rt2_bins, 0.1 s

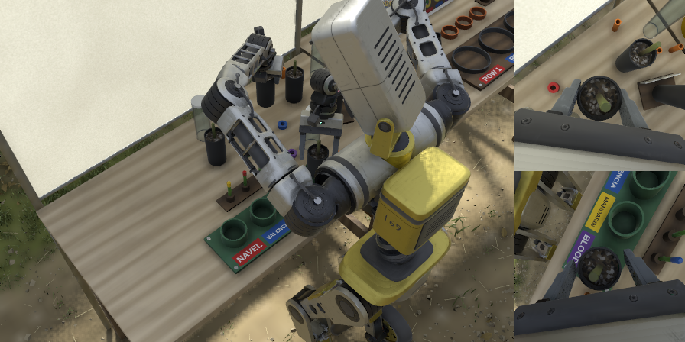R 261 -29 106, -28 33 -90, 77 64 0, 74. L 549 -94 156, 27 -34 -90, -78 -62 0, 57. Base. Camera -386 707 1261, 49 -39 -78, -65 -76 -3

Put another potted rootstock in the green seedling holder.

0 128 127 139 128 128 128 82 114 137 138 128 128 116 129 128 128 128
